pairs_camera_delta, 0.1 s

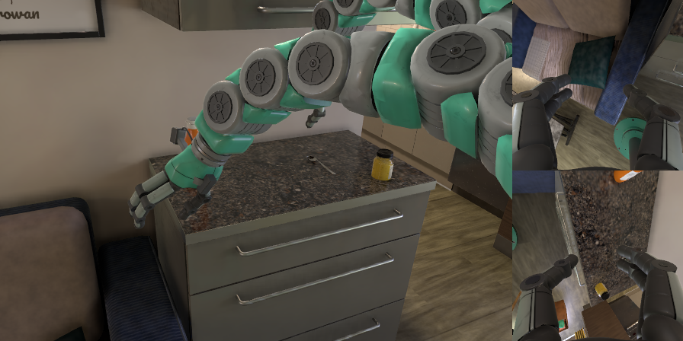R 114 -141 986, -20 65 73, -30 -75 59, 57, tips 0 -37 145, 12 36 146, -12 36 146. L -157 73 704, -56 67 48, 68 4 74, 76, tips 0 47 146, 12 -46 147, -12 -46 147. Camera 589, 2 -90 -44

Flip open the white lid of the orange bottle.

R: position x=-33 y=-1 z=+18 rotation rx=+1.6 ry=+5.3 rz=+11.0 grip=+1 thumb thumb_x=+0 thumb_y=+0 thumb_z=+0 index index_x=+0 index_y=+0 index_z=+0 middle middle_x=+0 middle_y=+0 middle_z=+0 | L: position x=+3 y=-14 z=+60 rotation rx=+5.2 ry=+1.3 rz=+5.7 grip=+1 thumb thumb_x=+0 thumb_y=+0 thumb_z=+0 index index_x=+0 index_y=-1 index_z=+0 middle middle_x=+0 middle_y=-1 middle_z=+0
